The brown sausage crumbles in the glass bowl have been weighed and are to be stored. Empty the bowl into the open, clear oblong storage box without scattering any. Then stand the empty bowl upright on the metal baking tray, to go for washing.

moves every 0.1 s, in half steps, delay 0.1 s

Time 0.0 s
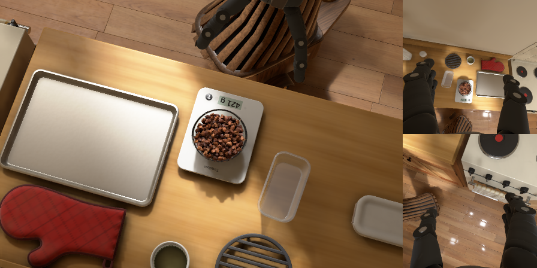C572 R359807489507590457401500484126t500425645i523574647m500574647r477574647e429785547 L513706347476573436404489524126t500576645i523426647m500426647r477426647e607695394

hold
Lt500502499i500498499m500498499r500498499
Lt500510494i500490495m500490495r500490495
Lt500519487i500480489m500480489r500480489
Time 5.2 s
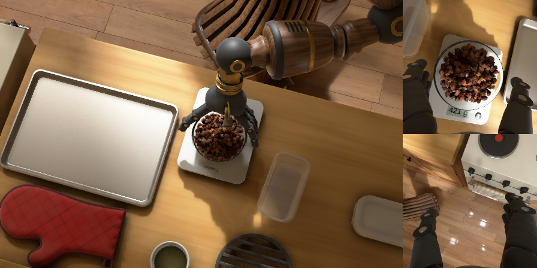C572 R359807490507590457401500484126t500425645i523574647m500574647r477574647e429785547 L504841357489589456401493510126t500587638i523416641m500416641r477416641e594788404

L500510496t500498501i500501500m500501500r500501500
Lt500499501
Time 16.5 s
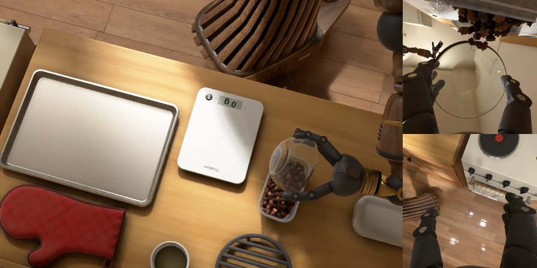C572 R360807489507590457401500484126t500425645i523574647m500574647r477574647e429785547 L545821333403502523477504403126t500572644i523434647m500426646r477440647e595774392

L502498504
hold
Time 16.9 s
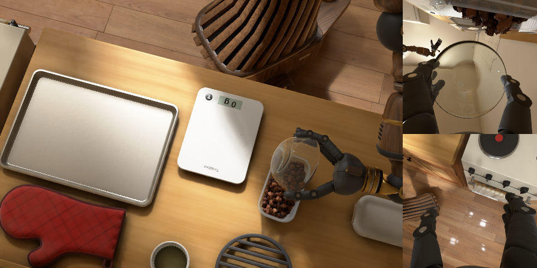C572 R360807489507590457401500484126t500425645i523574647m500574647r477574647e429785547 L546821334402498521479502402126t500572644i523434647m500426646r477440647e595775393

hold
L482490499498502505500
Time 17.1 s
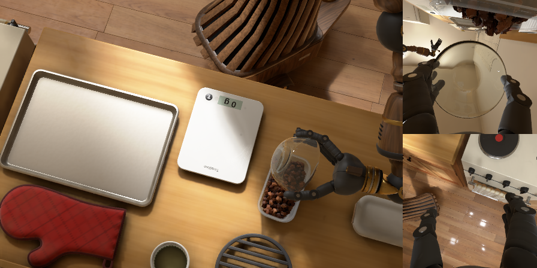C572 R360807489507590457401500484126t500425645i523574647m500574647r477574647e429785547 L546821334402498521479502402126t500572644i523434647m500426646r477440647e595775393

L461478496496504511500
L443470495493506514500
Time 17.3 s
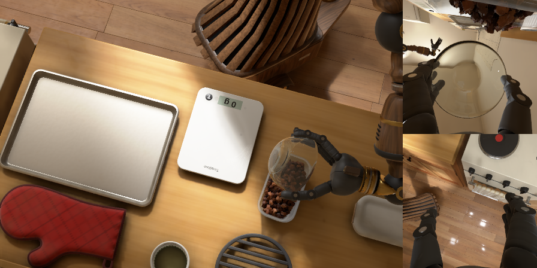C572 R360807489507590457401500484126t500425645i523574647m500574647r477574647e429785547 L545820333402497522478501402126t500572644i523434647m500426646r477440647e594775393

R498500501 L430464496490508517500
L416458498487510521500
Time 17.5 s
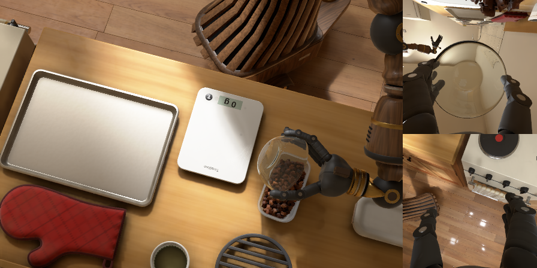C572 R360807489507590457401500484126t500425645i523574647m500574647r477574647e429785547 L536816333404491525475496403126t500572644i523434647m500426646r477440647e592776392

L407452502485510520500
L406452509482512519500
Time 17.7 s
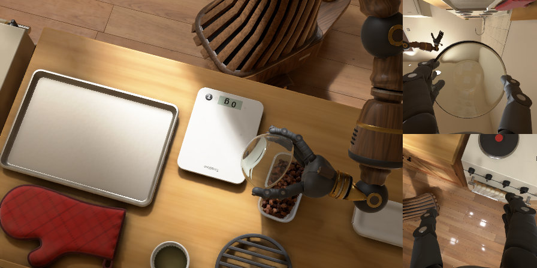C572 R359807489507590457401500484126t500425645i523574647m500574647r477574647e429785547 L526811333406484530472489405126t500572644i523434647m500426646r477440647e587778391

L408454515481514517500
L405456518479516516500
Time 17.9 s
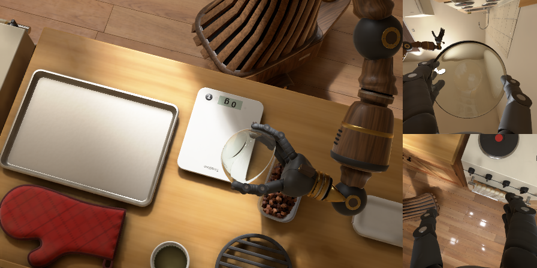C572 R359807489507590457401500484126t500425645i523574647m500574647r477574647e429785547 L516805334409480535468480407126t500572644i523434647m500426646r477440647e584778390

L406458525475516513500
L407460528472516510500
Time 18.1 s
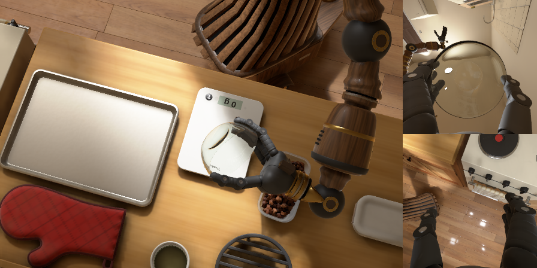C572 R360807489507590457401500484126t500425645i523574647m500574647r477574647e429785547 L506801337412478543464470412126t500572644i523434647m500426646r477440647e578780389

L411464531469516509500
L417468535468514508500
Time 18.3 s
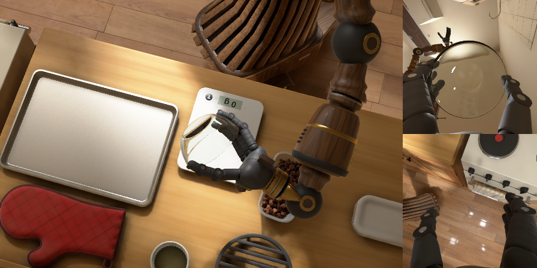C572 R359807489507590457401500484126t500425645i523574647m500574647r477574647e429785547 L495797340416480551460459418126t500572644i523434647m500426646r477440647e573780388

L421474535468512506500
L428480534467512504500
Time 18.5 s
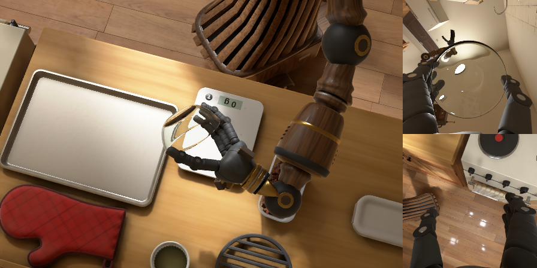C572 R359807489507590457401500484126t500425645i523574647m500574647r477574647e429785547 L486794345420484557457448426126t500572644i523434647m500426646r477440647e568781387

L434484534467512504500
L438490532467512504500
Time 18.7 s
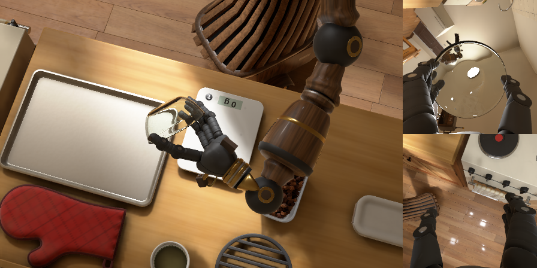C572 R359807489507590457401500484126t500425645i523574647m500574647r477574647e429785547 L478792349423491563455439435126t500572644i523434647m500426646r477440647e564781387

L441492531466510502500
L446496531465508500500
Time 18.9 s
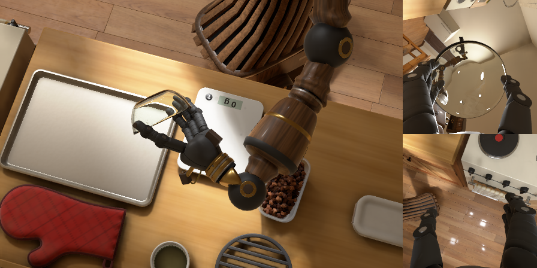C572 R359807489507590457401500484126t500425645i523574647m500574647r477574647e429785547 L471791352426498567453430446126t500572644i523434647m500426646r477440647e559782387

L449500529463508501500
L452502526464508503500
